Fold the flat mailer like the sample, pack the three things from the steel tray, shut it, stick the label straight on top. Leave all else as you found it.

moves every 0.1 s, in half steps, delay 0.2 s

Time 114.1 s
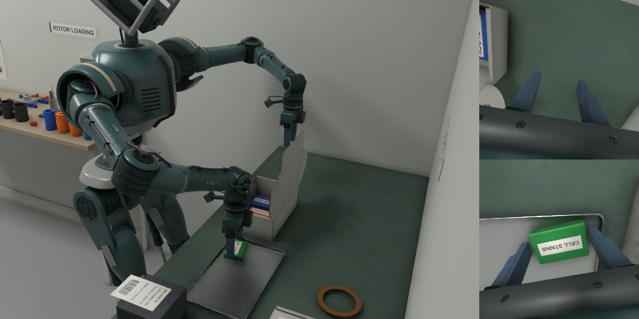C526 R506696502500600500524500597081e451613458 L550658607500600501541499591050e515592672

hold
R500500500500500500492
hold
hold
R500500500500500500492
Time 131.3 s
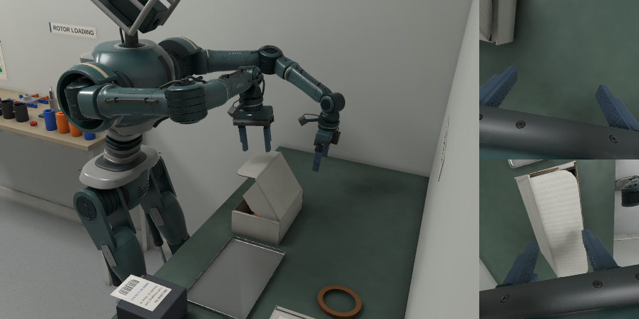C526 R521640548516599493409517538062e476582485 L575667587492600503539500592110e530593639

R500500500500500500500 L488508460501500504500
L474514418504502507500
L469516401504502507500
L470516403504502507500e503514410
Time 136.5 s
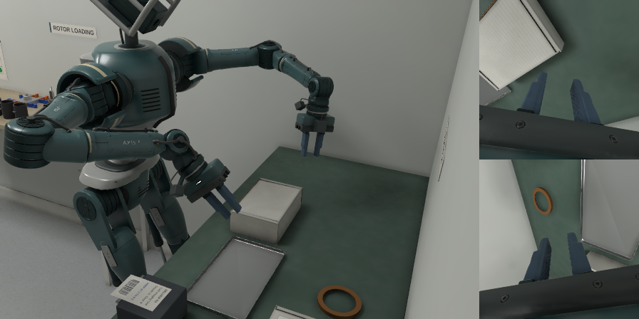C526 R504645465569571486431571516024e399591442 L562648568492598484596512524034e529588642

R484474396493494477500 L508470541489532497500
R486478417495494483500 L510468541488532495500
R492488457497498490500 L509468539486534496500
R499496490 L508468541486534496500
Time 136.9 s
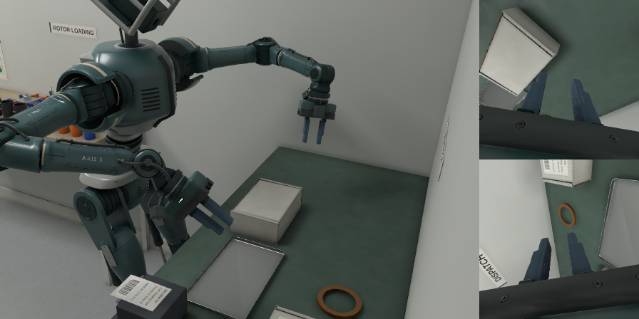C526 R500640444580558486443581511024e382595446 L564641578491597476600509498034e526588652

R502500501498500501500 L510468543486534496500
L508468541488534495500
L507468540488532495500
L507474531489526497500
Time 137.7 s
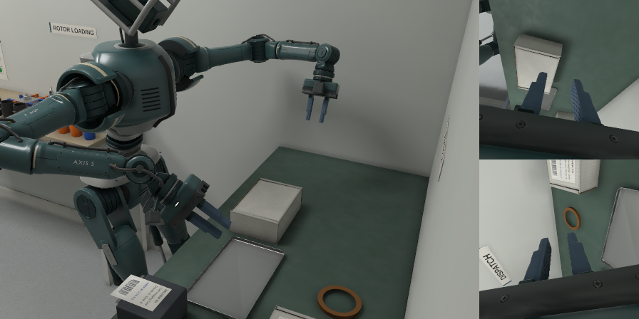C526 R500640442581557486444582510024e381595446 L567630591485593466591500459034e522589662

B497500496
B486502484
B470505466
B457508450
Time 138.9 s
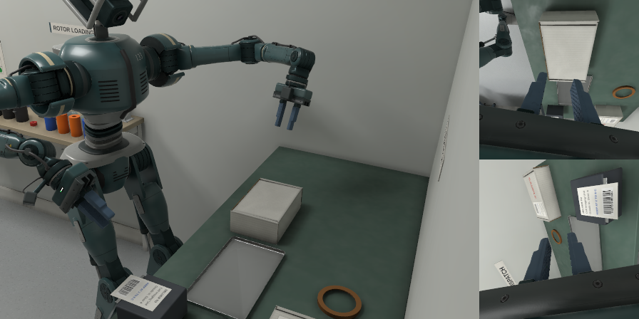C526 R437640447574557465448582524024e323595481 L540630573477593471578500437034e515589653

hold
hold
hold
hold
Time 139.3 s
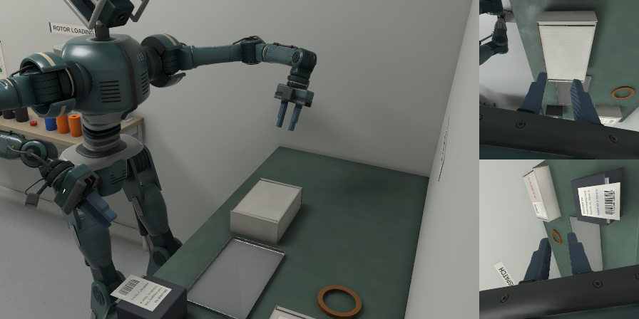C526 R438640447574557466448582524024e324595481 L541630573477593471578500437034e515589653

R500504500 L500504500
R500516500e500516500 L500514500e500516500
R500530500e500532500 L500530500e500532500
R500542500e500540500 L500544500e500542500
R500550500e502540499 L500550500e500544500
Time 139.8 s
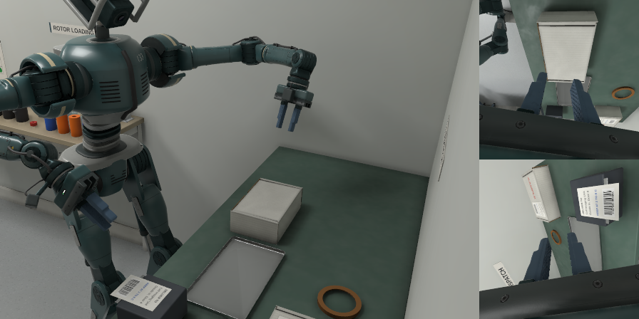C526 R437641447574557465448582524024e324596481 L541632573477593471578500437034e515590653

R500548500e502540499 L500546500e500542500
R500540500e500540500 L500540500e500540500
R500540500e500540500 L500540500e500540500
R500540500e500540500 L500540500e500540500
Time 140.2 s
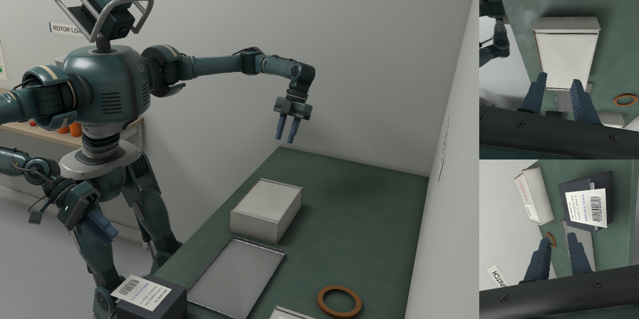C526 R437653447574557466448582524024e324607481 L541643573477593471578500437034e515602653

R500538500e500540500 L500538500e500538500
R500540500e500540500 L500540500e500540500
R500540500e500540500 L500540500e500540500
R500538500e500540500 L500538500e500540500
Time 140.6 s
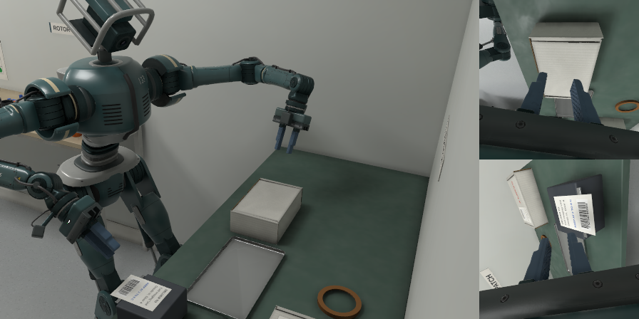C526 R437662447574557466448582524024e324616481 L541652573477593471578500437034e515611653

R500530500e498540501 L500530500e500536500
R500516500e498530501 L500518500e499524498
hold
R500500500
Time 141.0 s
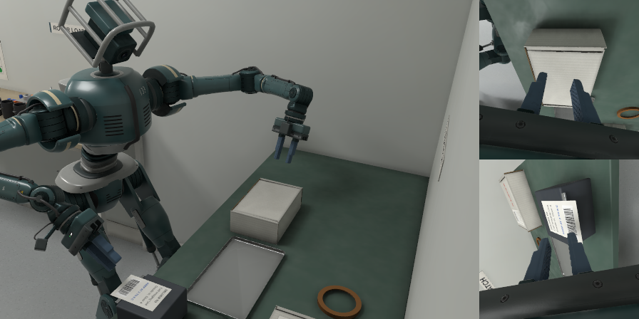C526 R437669447574557465448582524024e324623481 L541659573477593471578500437034e515617653

hold
hold
hold
R499528498 L500500500
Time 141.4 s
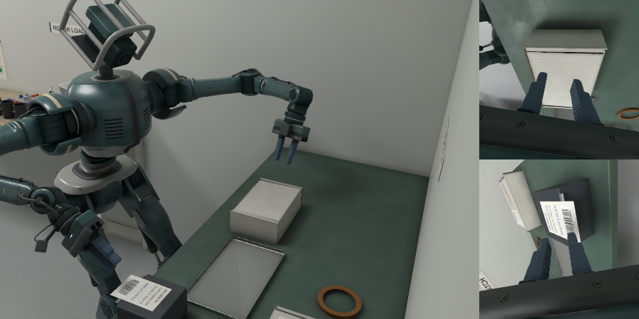C526 R437669447574557465448582524024e324624481 L541660573477593471578500437034e515618653

R501554495
R510550489
R521532488
R527518486
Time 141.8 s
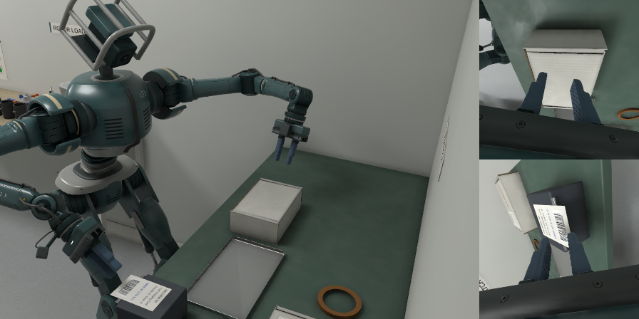C526 R438677446574557466448582524024e327624479 L541660573477593471578500437034e515618653

R527506486502500499492
R518498491
R508494498
R503494498498502501493
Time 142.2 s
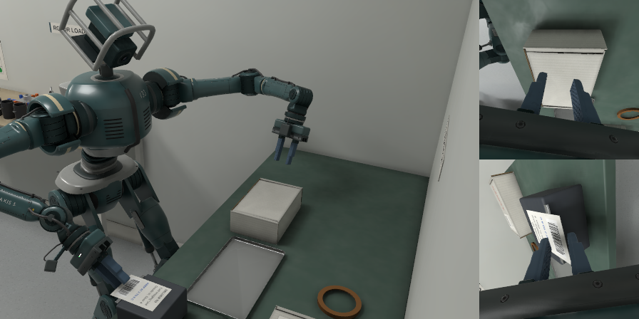C526 R443680443575557466448582524018e332624476 L541660573477593471578500437034e515618653

R503494498
R503494498500500500496
R503494498
R502498499500500500497
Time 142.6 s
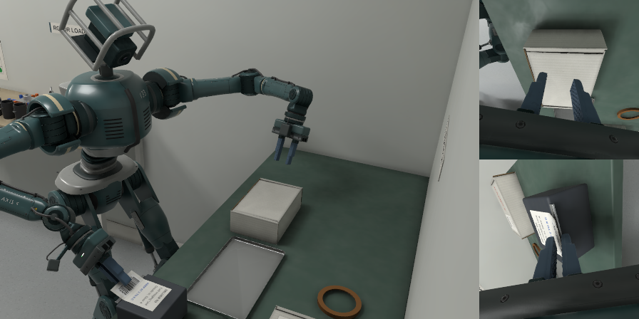C526 R444679443574557465448582524005e333624475 L541660573477593471578500437034e515618653

R500498500
R503484498
R508470498
R511458495
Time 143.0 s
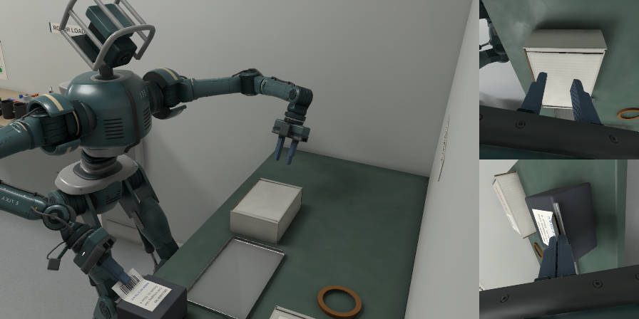C526 R445677442574557465448582524000e333623475 L541660573477593471578500437034e515618653

R511452495
R507446496
R505446497
R502466499
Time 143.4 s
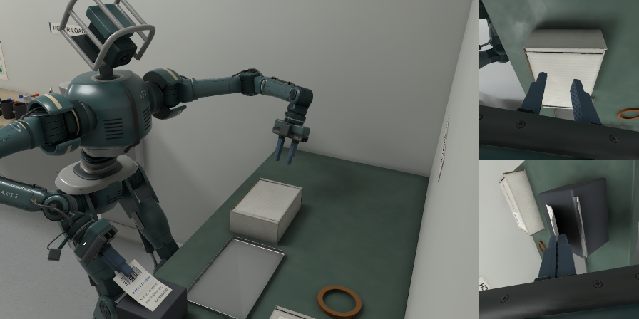C526 R447668441574557465448582524000e333622475 L541660573477593471578500437034e515618653

R501488502
R500498500500498500500
hold
R500502500
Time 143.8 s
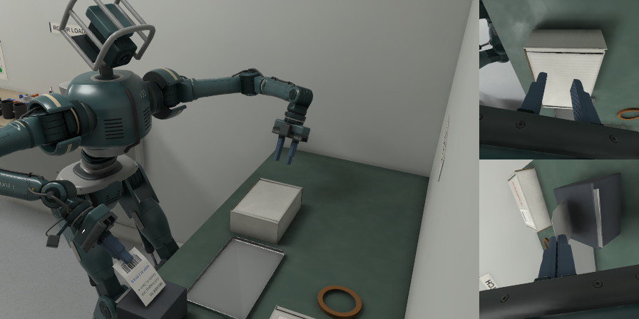C526 R447661441574557465448582524000e333621475 L541660573477593471578500437034e515618653

R504502507
R528500535 L502502499500496500500
R552498567e542486481 L504504500500492500500
R563498581e558482476 L507506500500492500500
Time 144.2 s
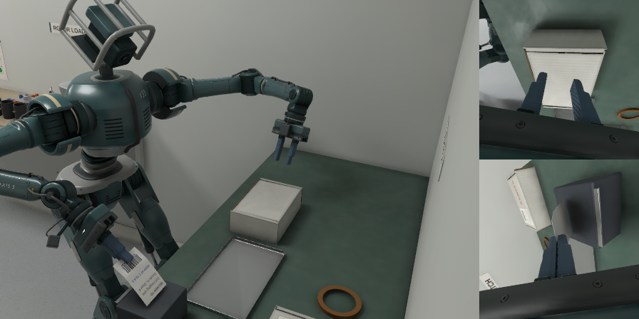C526 R448662442575557466448582524000e335621475 L541660573477593471578500437034e515618653

R563496581 L506506499500492500500
R561498582 L505504497500490500500
R561498582 L503504498500492500500
R562498584 L504504500500492500500
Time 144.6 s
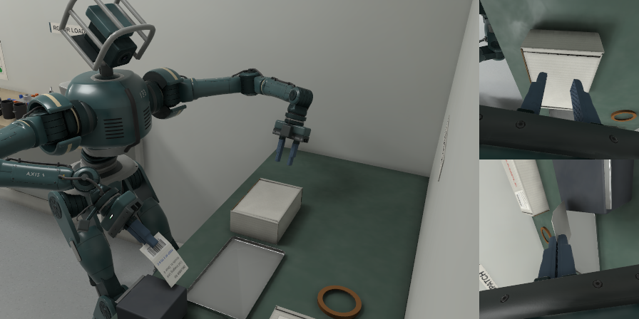C526 R462661460575557466448582524000e349618469 L542661573479593469582500443034e515618653

R564498583e598486492 L506506499500492500500
R563498581 L505506497500490500500
R563496581 L505504497500490500500
R561498582 L504504495500492500500
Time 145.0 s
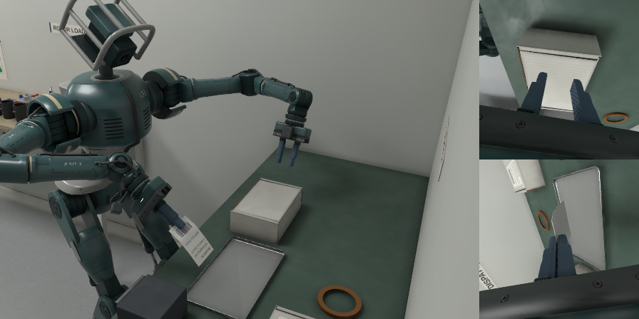C526 R477660479575557466448582524000e370616467 L543662572481593468586500448034e515619654

R561498582 L503506493500492500500
R563498581 L501506490500492500500
R564498583500498500500e603492538 L499506487500492500500
R564498583 L499508482500492500500
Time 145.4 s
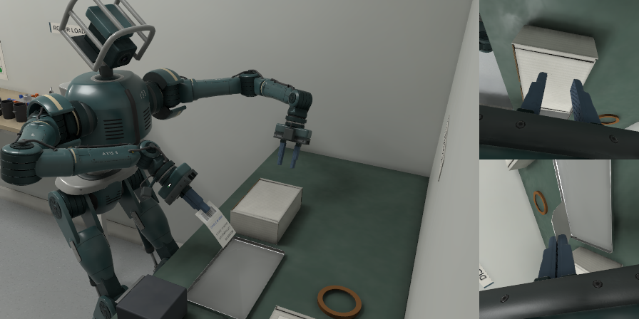C526 R489660495575557466448582524000e387615470 L544663571483593467589500454034e515619654

R563496581 L496508479500494500500
R561498582 L493506476500496500500
R561498582e583496564 L493504476
R563498581 L493504476
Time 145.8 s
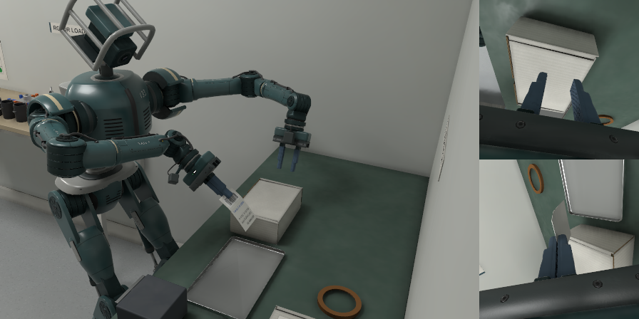C526 R505659516575557467448582523000e414615483 L543665567484593466591500459034e516619651

R562498579 L493504476
R551508569 L490504476
R539516553 L491504477
R520524530500498500500 L491504477
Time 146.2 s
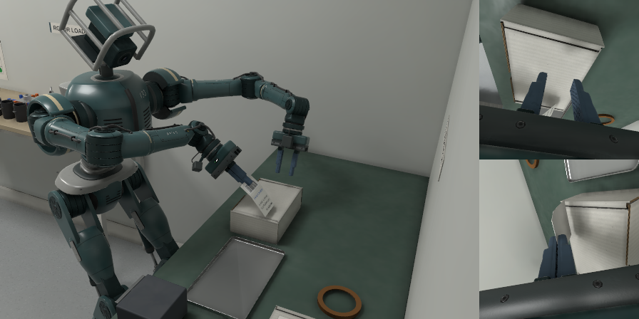C526 R519659534575557467448582524000e429616498 L542666562485593466591500459034e517620647

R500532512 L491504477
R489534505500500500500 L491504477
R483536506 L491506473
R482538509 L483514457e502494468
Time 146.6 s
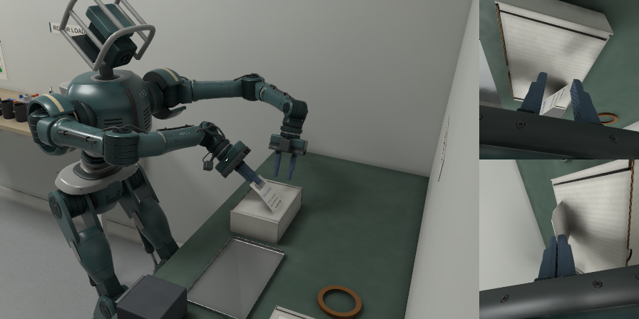C526 R522665539575557467448582523000e432620501 L540667557485593466591500459034e517620643

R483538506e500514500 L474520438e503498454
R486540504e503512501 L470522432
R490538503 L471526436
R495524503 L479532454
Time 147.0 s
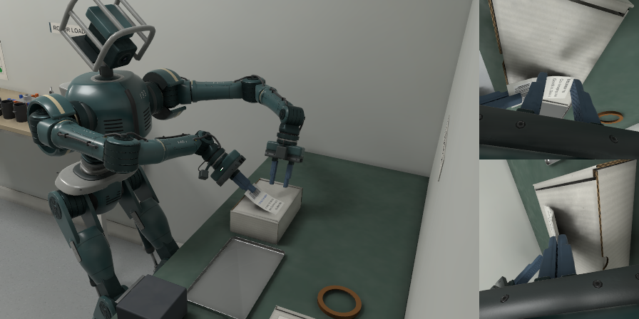C526 R518673541575557467448582523000e432624501 L535670546484593466591501459034e518620633

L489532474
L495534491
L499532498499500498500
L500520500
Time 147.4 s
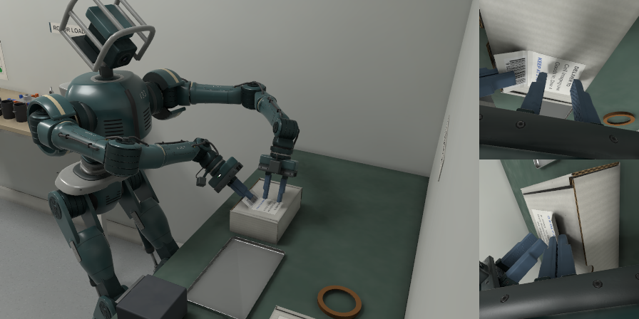C526 R517678541575557467448582523000e432626501 L531677537484593466591501460034e518624627

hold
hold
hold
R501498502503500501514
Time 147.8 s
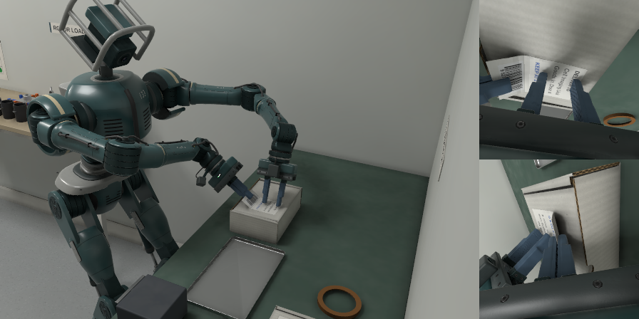C526 R517678541575557466448582523000e433626502 L531678537486593465592499460034e518624628

R501496502
hold
R497494502
R484494508
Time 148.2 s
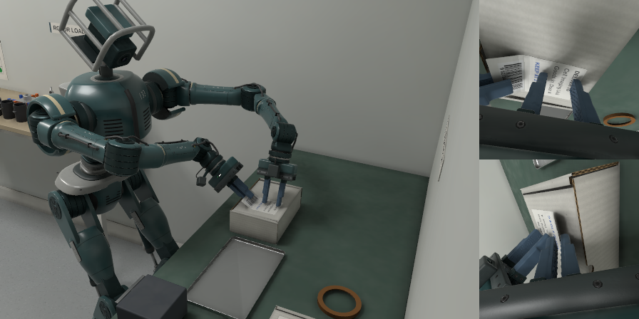C526 R517677541575557467448582524014e432626501 L531678537486593465592499460034e518624628

R471498510500500500500
R456496513
R446490507 L500514500
R439482476500500504500 L498492501
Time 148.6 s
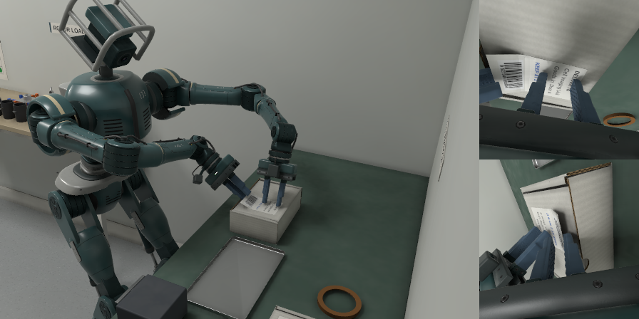C526 R512676544575557467448582523014e431625500 L531678537486593465592499460034e518624628

R435476443501500506500e447470439 L491470505e502480503
R432470427501500506500e431464429 L466464514e501476521
R429470426502500508500e421468431 L445482524e502488538
R432470427502500508500e413472434 L457512521e499500529
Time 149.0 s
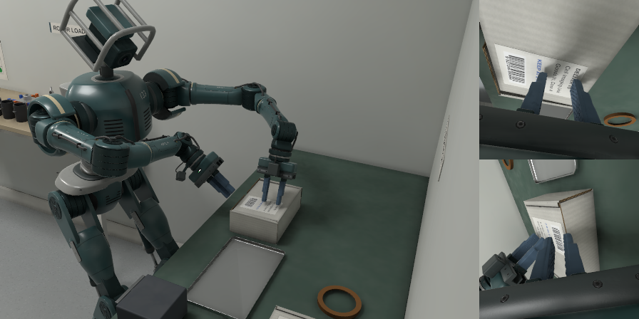C526 R498672536573560468445580524014e421619488 L530674538485593466591500460034e518621630

R439472430504500507500e410474444 L482528509
R462484457 L494536501
R489496486 L498534501
L501520502
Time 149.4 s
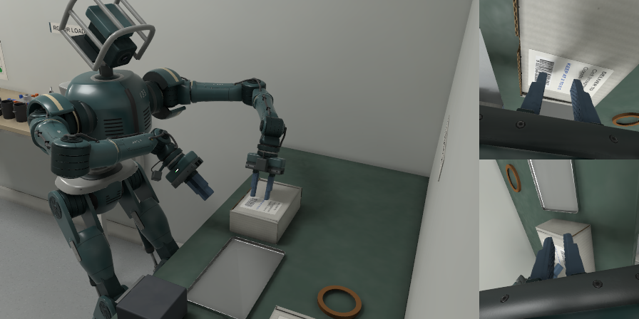C526 R485666523571564469442577526014e406615478 L522676541485593466592499460034e518622634

hold
hold
hold
hold
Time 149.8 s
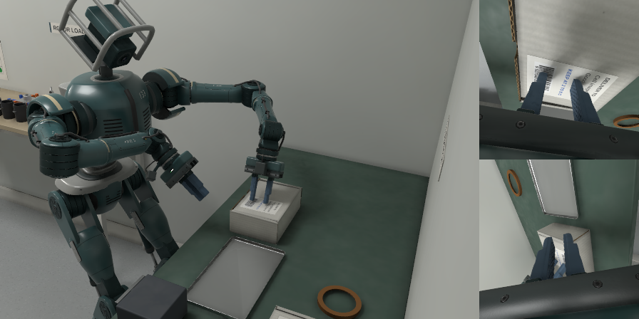C526 R483665521570564469441577526014e404614476 L522678541486592465591498460034e518623634

R502500499
R503500498
R505502497
hold
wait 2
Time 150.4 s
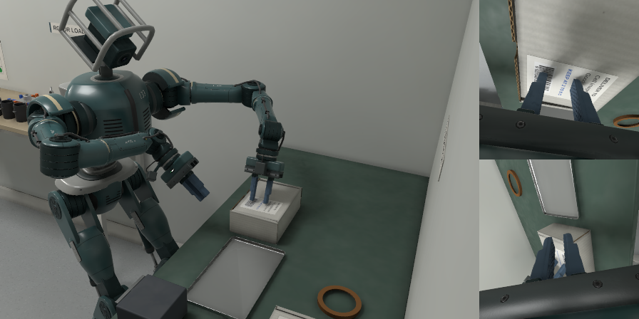C526 R484665521570564469441577526014e404615476 L522678541486592465591498460034e518623634

R503488489501500506540 L502488503
R504478479503500510540 L503458512502500503536
R503472477503500510540 L503438540
R501472478503500510540 L501442572e494472567
R502472480503500510536 L503448587
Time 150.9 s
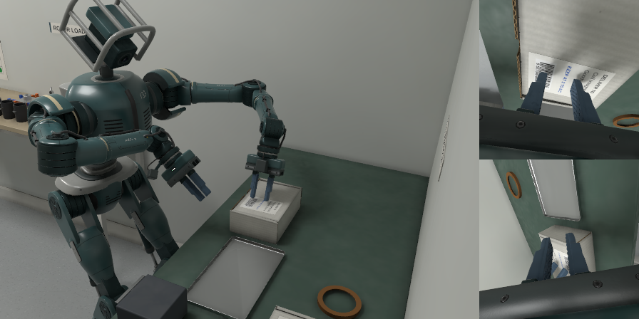C526 R484663518568567470438574527025e402612476 L522675542485593465591500460037e518622635

R503474477505500509500 L504452588
R502476476506500510500 L503454590
R503472477505500511500 L503452590
R503472477503500510500 L506452590
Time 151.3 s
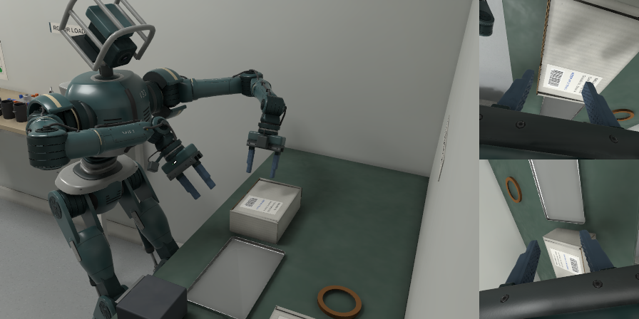C526 R485657513563573473433569529061e398608475 L523663560485593465592499460070e515618652

R501476478503500510500 L504456584
R502486487 L502472550
R501496497 L499492514
hold
